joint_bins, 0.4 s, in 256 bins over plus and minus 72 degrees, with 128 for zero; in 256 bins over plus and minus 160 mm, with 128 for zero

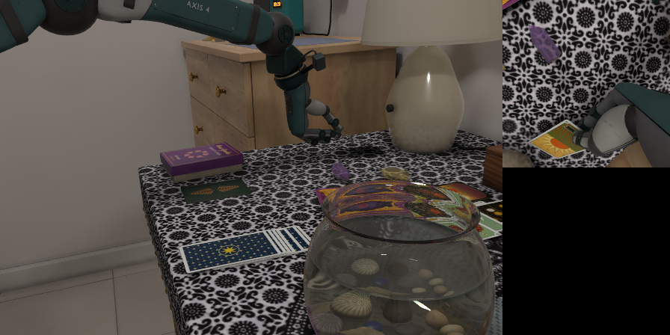R joints 15 65 42 47 -164, 823 -235 53, 78 -39 -48, -36 34 -87, 0, tips 16 39 124, 21 49 125, 5 53 124. Torso joints 485. Base. Camera 49 -718 290, 69 65 -32, 67 -74 -6

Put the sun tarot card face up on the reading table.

128 128 131 126 128 0 128 128 128 128 128 128 128 128 128 128 128 128 128
